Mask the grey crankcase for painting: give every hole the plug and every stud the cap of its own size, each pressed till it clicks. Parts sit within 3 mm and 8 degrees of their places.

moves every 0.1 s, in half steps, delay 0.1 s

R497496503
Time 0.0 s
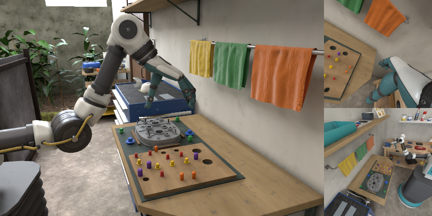C518 R499550409500600500599500511096t515488623i521606624m504606625r487607622l472604602e431565401

hold
Ri501500500r500489501l500498501
Ri502500500m501500500r500458494l502476507
Rm502500500r502436467l506446496
Rm502500500r503447447l507438468
Ri501500500r502475452l504461454
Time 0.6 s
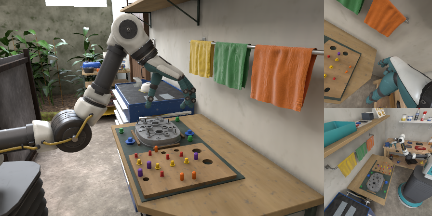C518 R499550409500600500599500511096t515488623i523605624m505606625r488565615l474579609e431565401

Rl502487462
Rl500501484
Rl501500495
R496492501r500500499
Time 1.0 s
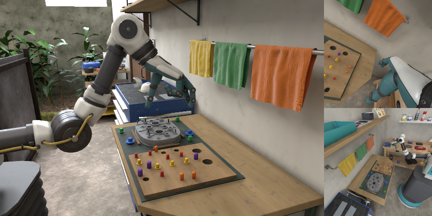C518 R499550409500600500599500511096t515488623i524605624m506606625r490540567l478539562e431565401

R496482501l501500498e499484499
R496466501e494468497
R496452501l500500499e493454496
R496446501e494448494
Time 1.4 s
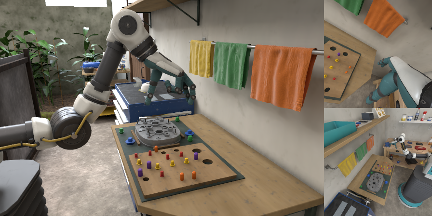C518 R499546409500600500599500511096t515488623i524605624m506606625r490540566l479539560e430561401

R496446501e494446494
R499448501e494448494
R499454501e494454497
R499456501e494456497
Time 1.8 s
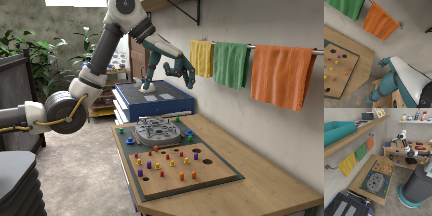C518 R499534409500600500599500511096t515488623i524605624m506606625r490540566l478539560e429547400

R499456501e494456497
R499458501e496458499
R499458501e496458499
R497456503e496458499
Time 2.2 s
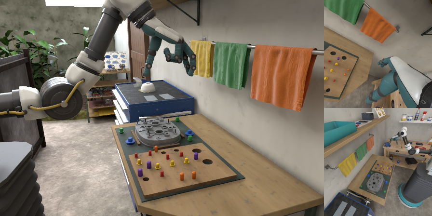C518 R499526409500600500599500511096t515488623i524605624m506606625r490540566l478539560e428540399

R497458503e496458499
R497458503e497458500
R499456501e499456499
R499460501e497460500
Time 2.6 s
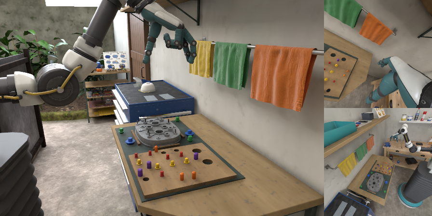C518 R499518409500600500599500511096t515488623i524605624m506606625r490540566l478539560e428531399

R497472503e496472501
R497486503
hold
hold
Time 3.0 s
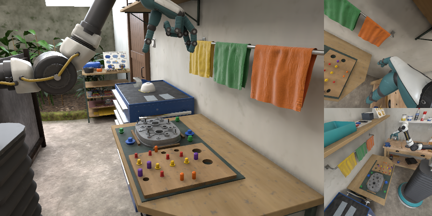C518 R499512409500600500599500511096t515488623i524605624m506606625r490540566l478539560e427524399

hold
hold
hold
hold
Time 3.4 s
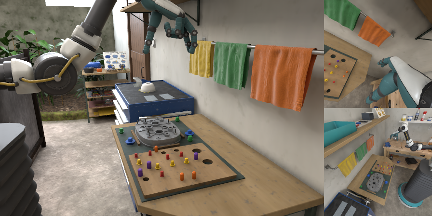C518 R499513409500600500599500511096t515488623i524605624m506606625r490540566l478539560e427525399

R499498499499502499500
R503504494499504499500
R504510490497506500500
R507514484497510500500
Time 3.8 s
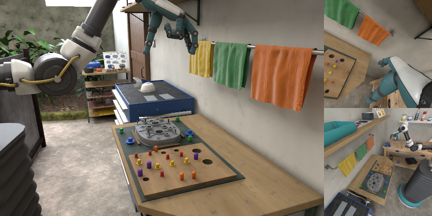C518 R500514408500600499600500509096t515488623i524605624m506606625r490540566l478539560e427526399

R508518480496512499500
R511524475493514499500
R513528470492516497500
R513534465492518497500
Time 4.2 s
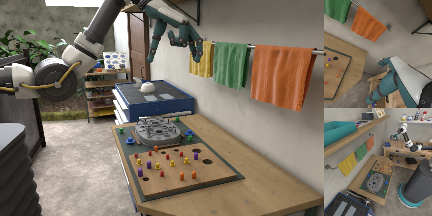C518 R503519403501600496600499500096t515488623i524605624m506606625r490540566l478539560e427529398

R513538459489520497500
R513540456486522497500
R513542450484524496500
R510548445482524496500
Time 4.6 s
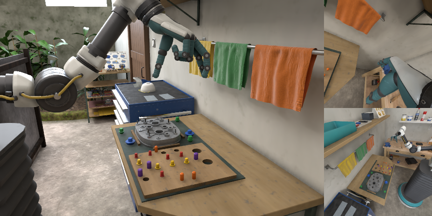C518 R506527393501599487599497485096t515488623i524605624m506606625r490540566l478539560e427535397

R507548442479524496500
R504550439476526496500
R500550435473526496500
R498550434472524494500
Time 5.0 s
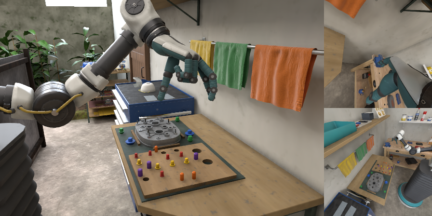C518 R508538380501596472594490468096t515488623i524605624m506606625r490540566l478539560e426544394

R494550432466524494500
R488548432463522494500
R484546434459520496500
R481540439456518496500
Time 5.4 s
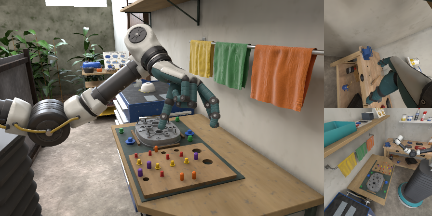C518 R507549364498587450588478457096t515488623i524605624m506606625r490540566l478539560e423555391

R479538445453514496500
R479536451452512497500
R476534456448508499500
R476532465445504502500
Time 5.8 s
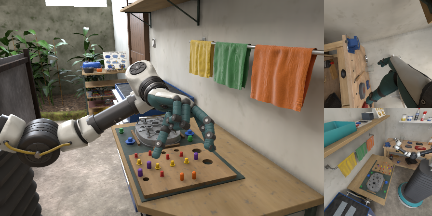C518 R503556351493565425582461459096t515488623i524605624m506606625r490540566l478539560e417567387

R474526472442500504500
R474516477436494507500
R472498480429490514500
R467464479418490523500
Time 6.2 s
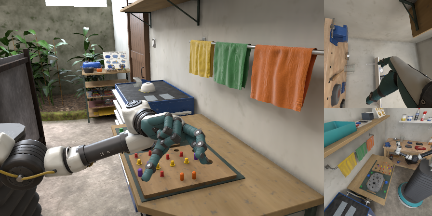C518 R498560345494527404585451481096t515488623i524605624m506606625r490540566l478539560e408579382

R460424480408494530500
R453400490403500536500
R446392506404508534500
R442396521403512533500
